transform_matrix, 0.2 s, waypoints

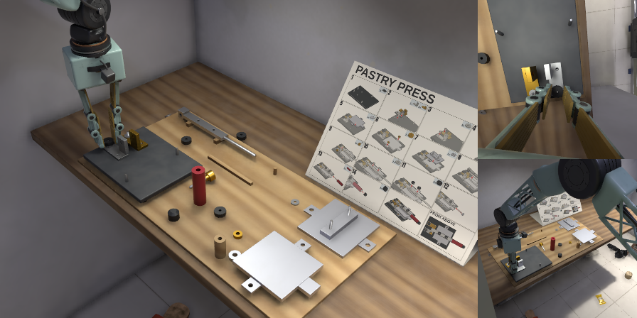R 944 178 68, 0 0 -100, -96 28 0, 27. Base. Camera 382 -864 844, 56 57 -60, 71 -70 0
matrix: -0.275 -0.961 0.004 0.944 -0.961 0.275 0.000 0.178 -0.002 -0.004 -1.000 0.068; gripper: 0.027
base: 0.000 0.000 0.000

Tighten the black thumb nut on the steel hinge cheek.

matrix: -0.481 -0.877 0.001 0.946 -0.877 0.481 0.000 0.178 -0.001 -0.001 -1.000 0.069; gripper: 0.000
